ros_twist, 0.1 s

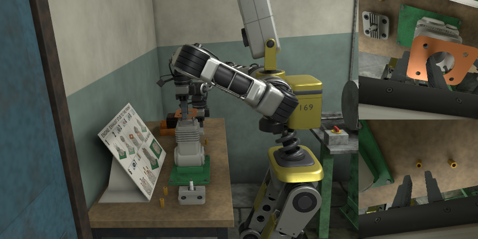R 317 -250 95, 0 1 -100, -3 -100 -1, 25. L 360 -3 260, 0 0 -100, -1 -100 0, 31. Base. Camera 234 1195 616, 12 -95 -30, -99 -10 -8

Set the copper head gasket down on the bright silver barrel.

right_twist: {linear: {x: 0.001, y: -0.003, z: -0.089}, angular: {x: -0.01, y: 0.05, z: 0.09}}
right_gripper: {position: 0.025}
left_twist: {linear: {x: 0.000, y: 0.000, z: 0.000}, angular: {x: 0.00, y: 0.00, z: 0.00}}
left_gripper: {position: 0.025}
cmd_vel: {linear: {x: 0.000, y: 0.000}, angular: {z: 0.00}}
